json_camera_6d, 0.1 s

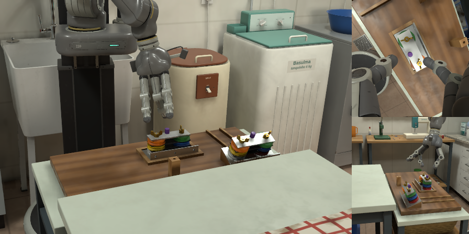R -30 -30 1360, 25 93 27, -12 30 -95, 52, tips 0 -38 176, 30 121 160, 0 37 178, -30 125 157. Camera 1439, 3 -93 -37
{"arm": {"position": [-0.030, -0.030, 1.360], "rotation": [0.961, -0.205, -0.186, -0.118, 0.304, -0.945], "gripper": 0.052, "thumb": [0.000, -0.038, 0.176], "index": [0.030, 0.121, 0.160], "middle": [0.000, 0.037, 0.178], "ring": [-0.030, 0.125, 0.157]}}

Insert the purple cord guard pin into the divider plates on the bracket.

{"arm": {"position": [-0.036, -0.055, 1.360], "rotation": [0.907, -0.230, -0.353, -0.276, 0.308, -0.910], "gripper": 0.070, "thumb": [0.000, -0.048, 0.176], "index": [0.030, 0.125, 0.157], "middle": [0.000, 0.046, 0.178], "ring": [-0.030, 0.124, 0.157]}}
